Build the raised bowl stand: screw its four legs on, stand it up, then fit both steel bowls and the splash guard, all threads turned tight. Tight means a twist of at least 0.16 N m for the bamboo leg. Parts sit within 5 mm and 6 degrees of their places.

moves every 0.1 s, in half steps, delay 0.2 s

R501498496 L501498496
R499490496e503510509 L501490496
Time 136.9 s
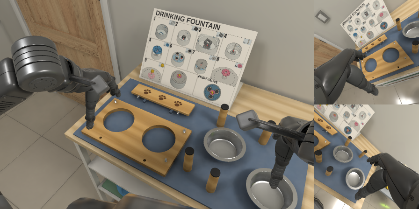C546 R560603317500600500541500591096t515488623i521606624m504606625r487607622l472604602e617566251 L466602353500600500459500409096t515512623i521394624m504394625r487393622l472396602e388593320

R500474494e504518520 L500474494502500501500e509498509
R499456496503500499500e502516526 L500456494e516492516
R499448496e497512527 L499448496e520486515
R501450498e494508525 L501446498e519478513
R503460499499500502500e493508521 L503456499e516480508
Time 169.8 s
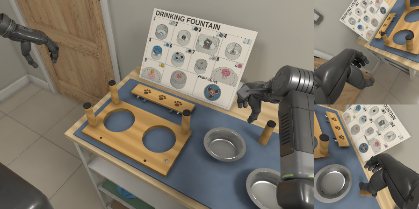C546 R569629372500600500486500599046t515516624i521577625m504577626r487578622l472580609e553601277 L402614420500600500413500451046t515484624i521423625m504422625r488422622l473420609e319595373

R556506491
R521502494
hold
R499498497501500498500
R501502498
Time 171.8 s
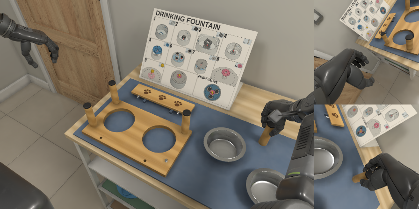C546 R587645369501600500483500599021t515526625i521562626m504561626r487561622l472565610e552604282 L402614420500600500413500451046t515484624i521423625m504422625r488422622l473420609e319595373

R498476499t501512497i500495498
R498458499i499494498m501495498r500499500
R499448497m501494498l500499500
R499460497
hold
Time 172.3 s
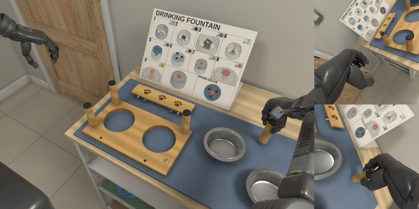C546 R587641369501600500483500599019t515528624i521562625m504561626r487555622l472557610e552603282 L402614420500600500413500451046t515484624i521423625m504422625r488422622l473420609e319595373

hold
hold
R461478489500494500500 L528508473500488500500
R423456478503486499500 L559518448500474500500
R402446472503482499500 L575522432502468501500
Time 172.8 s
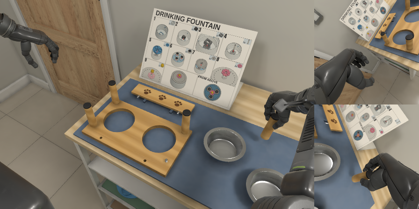C546 R587637369501600500483500599019t515528624i521562625m504561626r487555622l472557610e552601283 L402614420500600500413500451046t515484624i521423625m504422625r488422622l473420609e319595373

R398450470501482498500t500512497i500493498e510490451 L578522431503466499500
R391462472500480500500t500514496e508490456 L579524434501464498500
R389476473502480501500t501515496i500492498m500493497 L578524435500464500500
R385494472500480500500 L579524434500466500500
R386506470500480500500 L577522435500466500500
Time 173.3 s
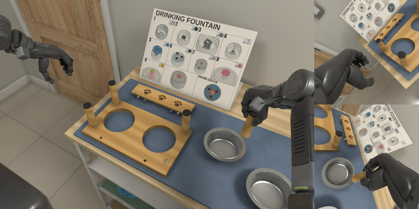C546 R564626364503600501469500595019t515528624i521562625m504561626r487555622l472557610e555600269 L420620405500600501429500429046t515484624i521423625m504423625r488422622l473420609e329601381

R384512470500480500500 L571522437498468499500e620516544
R384514470502480501500 L563518443500472500500e608494536
R386514470502480501500 L539510466500482500500e567488520
R386516470503480499500 L513504485
R387516473501478498500
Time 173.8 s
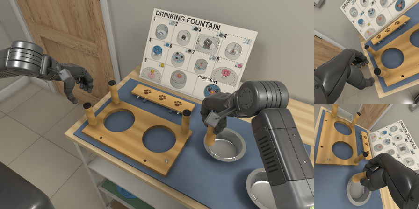C546 R535627357504600503453499588019t515528624i521562625m503561626r487555622l472557610e555602262 L439626389500600500453500412046t515484624i521423625m504423625r488422622l473420609e359606394

R394518475501476498500t500510498i499494498m501494498
R418524481500482500500 L497498501
R446530486
R473520491500496500500t500512497m500495498
R491506497
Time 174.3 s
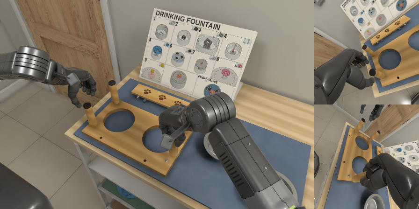C546 R508633350505600504437499578019t515527625i521562625m504561626r487555622l472557610e554605263 L441627387500600500455500411046t515484624i521423625m504423625r488422622l473420609e362606395

R498498499
hold
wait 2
L496498499
L496500499
hold
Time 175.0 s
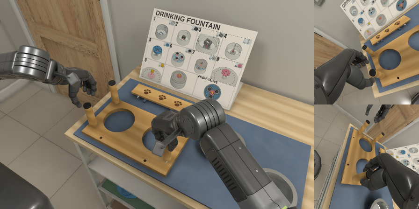C546 R505636349504600504436499577019t515527625i521562625m503561626r487555622l472557610e554606264 L441627388500600500455500411046t515484624i521423625m504423625r488422622l473420609e362606395

hold
hold
R498502499499500502500 L497530501t500499500r500503500l500503500e482496496
R496506499 L497562501t501490499i500505499m500503499e471506492
R496512499 L495570503t500498500i500502500m500502500r500502500l500501500e474518489
R496514499 L496554501t500493499i500504500m500503500r500501500l500501500
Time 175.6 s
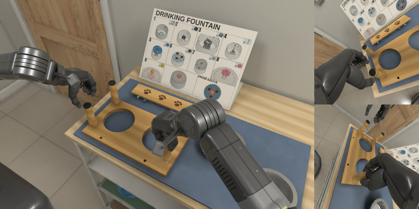C546 R505636350504600504436499577019t515527625i521562625m503561626r487555622l472557610e554607264 L441629388500600500455500411046t515484624i521423625m504423625r488423622l473421609e360605395

R499514497 L496528499t501484497i500509499m500506499
R499512497500508500500 L499508497t500502500i500500501m500501500
R499506497500540500500 Li500497500
R498502499501576498500e492530499 Lt499511502
R500500500501598498500e485546520 Lt499505501
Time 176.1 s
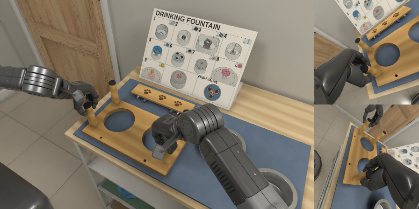C546 R504640349503600504438499578019t515527625i521562625m503561626r487555622l472557610e554608263 L440641388500600500455500411027t516472623i521431625m504428625r488425622l472423609e356609393

R499498502500606500500t502512497m501493497 Lt500501500
R500498500502582501500t503513497i500493498 Lt500499500
R500498500502542501500t503515496i500492498m501492497
hold
Rt502510498i499495499m500494498
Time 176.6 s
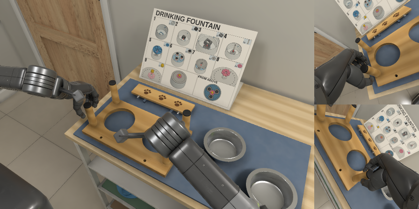C546 R504640350505600501508499600019t514528624i521562625m504562626r487555622l472557610e551616269 L440641388500600500455500411040t515481624i521426625m504426625r488425622l472423609e356609393

hold
hold
Ri500494498
R499500497
hold
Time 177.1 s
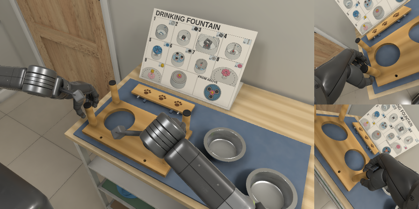C546 R504640350505600501513499599019t515528625i521562625m503561626r487555622l472557610e551616270 L440641388500600500455500411040t515481624i521426625m504426625r488425622l472423609e356609393

hold
Rt501508498i500496499m501496498 L500498500t500497500i500502500m500503500r500503500l500503500
R499498497t500502500i500499500m500499500 L499496502501500498500t500495499i500501500m500501500
R499500496498500506500t500499500i500501500m500501500r500501500l500501500 L500496500t501485497i500506499m500504499
R502500494497492509500t500498500i500501500m500501500r500502500l500502500 Lt500499500i500499500m499500500r500501500
R502502494497456508500t500498500i500502500m500502500r500503500l500503500 Lt501493499i500504500m500503500r500504500l500504500
R501500496499418504500t500497500i500502500r500503500l500503500 Lt500505501i500499501m500500501r500501500l500501500
R501498498501398503500t500494500i500506499m500507499r500508500l500507500e510476470 Ll500499500
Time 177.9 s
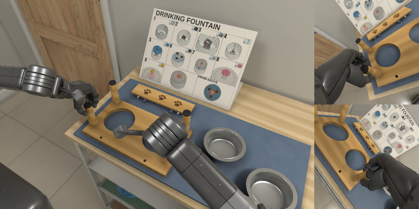C546 R504641350502600500511500599022t515527625i521564626m503563627r487556622l472557610e551616269 L440640388501600500455500411028t515473623i521429624m504429625r488428622l472426609e356609393

R500496500502394501500t500496500i499507499m500509498r500514500l501510500 Lt500506501m500499500r500498500l500498500
R499496502502392501500t500498500i499505500l501510500 Lt500503500
R499496502502388501500m501502500l500509500 Lt500501500
R499496502501386503500t500501500
R498496499501386503500t500504500i500498500r500499500l500499500
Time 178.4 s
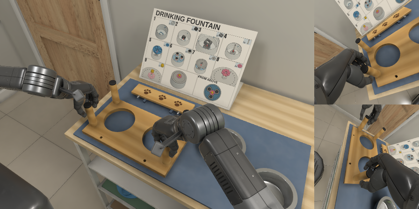C546 R505641349501600499433501575036t515521625i521572625m503573625r487570622l473568610e553612265 L441640388501600500455500411034t515478624i521429625m504429625r488428622l472426609e356609393

R496498499500386500500t500507500i500494500m500494500r500495500l500496500
R498498499501386498500r500495500e474488597 Lt500499500i500501500m500501500r500501500l500501500
R498498499500418500500t500506500i500494500m500494500r500495500l500495500 Lt500495500i500505500m500505500r500505500l500505500
R498498499500462500500t500502499i500498499m500499499r500494500l500494500 L498500499
R499500497t501511497i500495498m500498499 Lt500496500i500505500m500505500r500505500l500505500
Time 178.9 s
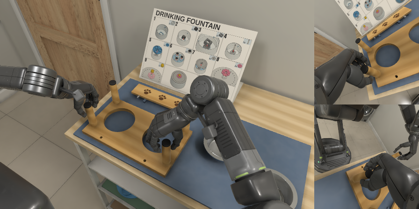C546 R505641350500600500402500482027t515526625i521567626m504568626r487568622l472570610e548613287 L441640389501600500455500411034t515478624i521429625m504429625r488428622l472426609e356609393

R499500497501502498500t502520493i500491497m500497498 Lt500496500i500505500m500504500r500505500l500504500
R499500497501534498500t503528490i500487496m500494498e514496471 L501498498500532500500t500496500
R499498497501578498500t503529489i500484495m500494498 L500500500500578500500t500498500i500501500m500500499r500504500l500504500
R499498497500604500500t502519493i499487496m500498499 L498498499500604500500t501486496i500507498m500502499r500504500l500505500e411468470
R497498497500606500500 L498496499501606498500t502475491i499512496m500505498e426448475
